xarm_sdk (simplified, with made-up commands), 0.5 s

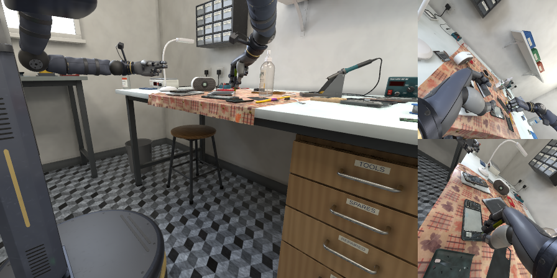R 596 -136 817, 3 18 -98, 30 94 18, 3, tips 15 37 124, 24 57 125, 5 54 125, -10 43 56, -22 42 51. L 470 230 905, 29 -96 0, -96 -29 0, 35, tips 15 -22 124, 24 -72 125, 6 -72 125, -10 -40 66, -22 -39 59. Base. Camera -69 -724 856, 63 72 -29, 75 -66 0
right.set_servo_cartesian([596.0, -136.3, 817.3, 169.5, -1.4, 162.3])
right.set_gripper_position(26)
right.move_thumb(15.3, 37.5, 123.8)
right.move_index(23.5, 56.7, 124.6)
right.move_middle(5.4, 54.1, 124.8)
right.move_ring(-10.4, 43.1, 55.5)
right.move_little(-22.1, 41.6, 50.5)
left.set_servo_cartesian([469.8, 230.2, 905.2, -79.6, -89.8, -173.6])
left.set_gripper_position(309)
left.move_thumb(15.4, -22.1, 124.1)
left.move_index(23.6, -72.0, 125.2)
left.move_middle(6.0, -71.9, 125.3)
left.move_ring(-9.8, -39.9, 65.7)
left.move_little(-21.6, -38.5, 59.3)
base.move(0.0, 0.0, 0.0)

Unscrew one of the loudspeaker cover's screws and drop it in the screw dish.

right.set_servo_cartesian([595.1, -136.4, 809.2, 169.8, -1.4, 170.9])
right.set_gripper_position(0)
right.move_thumb(14.3, 55.5, 116.8)
right.move_index(22.5, 49.9, 122.2)
right.move_middle(5.4, 48.1, 121.8)
right.move_ring(-10.6, 43.4, 55.4)
right.move_little(-21.4, 40.7, 51.0)
left.set_servo_cartesian([471.2, 230.1, 904.4, -83.6, -89.9, -169.6])
left.set_gripper_position(306)
left.move_thumb(15.6, -22.1, 124.4)
left.move_index(23.6, -71.5, 125.2)
left.move_middle(6.0, -72.0, 125.3)
left.move_little(-21.4, -39.0, 58.7)
base.move(0.1, 0.0, 0.0)
